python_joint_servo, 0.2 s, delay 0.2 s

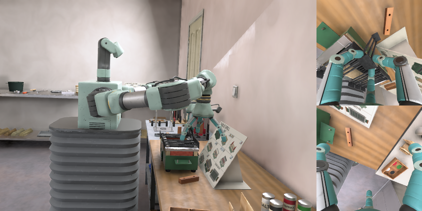R joints 103 45 -88 107 -119 120 -64, 467 -219 250, 0 1 -100, -5 -100 -1, 142, tips 0 -97 137, 84 49 137, -84 48 137. L joints 94 52 -90 86 -110 105 -4, 537 300 183, -1 -22 -98, 100 -9 0, 33, tips 0 17 141, 27 -8 145, -27 -8 145. Torso joints 356. Base. Camera 205 -1334 517, 7 99 -12, 100 -6 4
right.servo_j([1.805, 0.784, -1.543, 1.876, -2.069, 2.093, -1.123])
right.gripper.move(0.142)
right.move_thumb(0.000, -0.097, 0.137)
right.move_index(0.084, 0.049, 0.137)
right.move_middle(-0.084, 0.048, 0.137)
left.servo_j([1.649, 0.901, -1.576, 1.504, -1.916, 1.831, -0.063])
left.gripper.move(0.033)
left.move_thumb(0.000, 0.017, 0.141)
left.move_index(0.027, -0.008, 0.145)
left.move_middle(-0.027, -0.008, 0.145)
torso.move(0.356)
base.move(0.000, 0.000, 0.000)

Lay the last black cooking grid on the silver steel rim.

right.servo_j([1.804, 0.783, -1.544, 1.875, -2.069, 2.093, -1.124])
right.move_index(0.084, 0.048, 0.137)
left.servo_j([1.689, 0.777, -1.625, 1.437, -1.999, 1.872, 0.032])
left.gripper.move(0.019)
left.move_thumb(0.000, 0.019, 0.143)
left.move_index(0.013, -0.008, 0.141)
left.move_middle(-0.013, -0.007, 0.141)
